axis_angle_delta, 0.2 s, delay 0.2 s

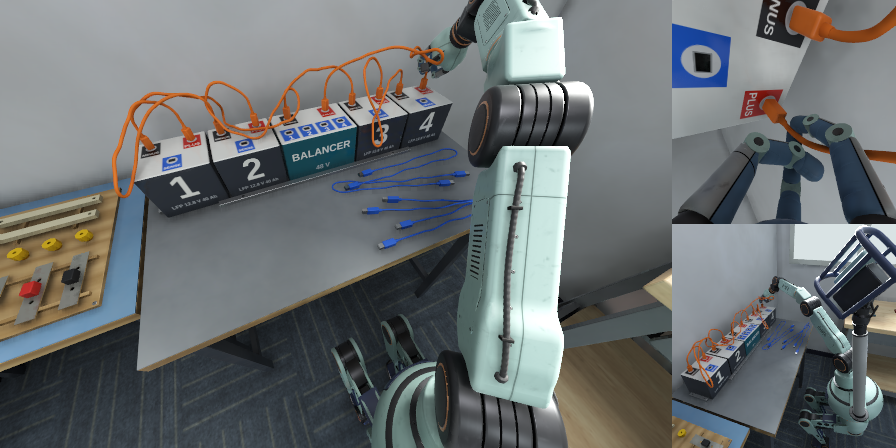R 674 -386 169, 63 -15 -76, 74 -17 65, 23, tips 0 28 102, 8 12 146, -3 16 146. Base. Camera 87 180 448, 54 -24 -81, -41 -91 0

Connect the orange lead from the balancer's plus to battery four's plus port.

position: 0.0 0.0 0.0; gripper: 3.0; thumb: 0.0 0.0 -0.1; index: 1.0 -0.1 0.0; middle: -1.5 -0.5 0.0
base: 0.0 0.0 0.0
